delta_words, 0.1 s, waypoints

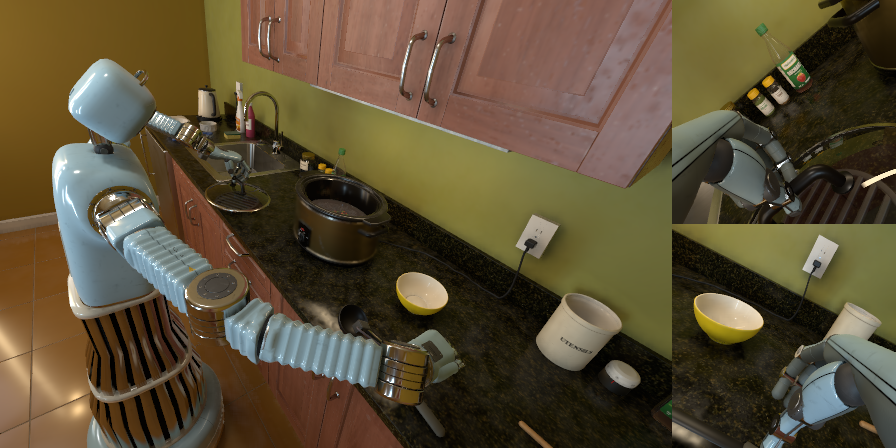R 237 550 389, -13 97 18, 81 0 58, 46, tips 16 58 128, 25 120 127, 6 120 127, -11 121 122, -28 124 106. L -335 536 1146, 0 100 0, -79 0 -62, 9, tips 17 -77 127, 24 -102 127, 6 -102 127, -11 -101 123, -28 -101 106. Camera 652, 7 52 85, 99 -13 0

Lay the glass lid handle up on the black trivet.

R right 0 tipaway 0 close 1t500499500i500500500m500500500r500500500l500500500 L up 2 tipaway 0 close 9t501485494i499511497m501505499r500502500l500500500
